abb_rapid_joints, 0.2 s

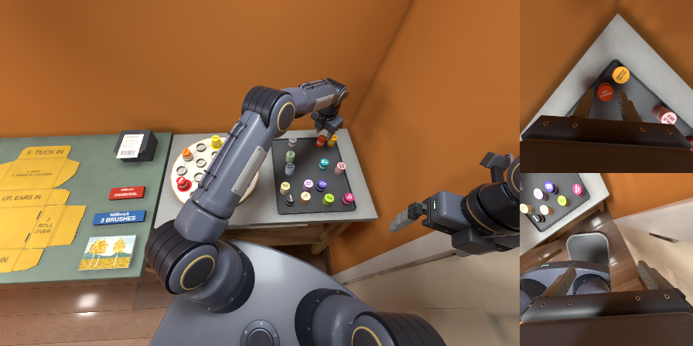R joints -20 -16 -2 120 -20 83 22, 261 -229 313, 0 0 -100, 0 -100 0, 110. L joints -18 73 -6 45 -13 57 -8, 680 11 74, 18 -10 -98, -48 -88 0, 44. Torso joints 530. Base. Head 22 58. Camera 36 25 729, 49 20 -85, 38 -93 0
T_ROB_R: MoveAbsJ [-19.5,-16.2,-1.7,120.0,-19.6,82.9,21.5], vmax, fine, tool0;
T_ROB_R: g_MoveTo 110.0;
T_ROB_L: MoveAbsJ [-17.8,73.2,-6.2,44.5,-12.6,56.6,-7.9], vmax, fine, tool0;
T_ROB_L: g_MoveTo 43.6;
Set_torso [530.2];
Set_base [0.0,0.0,0.0];
Set_head [22.1,58.1];

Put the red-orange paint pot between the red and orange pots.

T_ROB_L: MoveAbsJ [-17.3,74.7,-6.2,43.9,-12.6,55.6,-8.1], vmax, fine, tool0;
Set_base [-0.2,0.0,0.0];
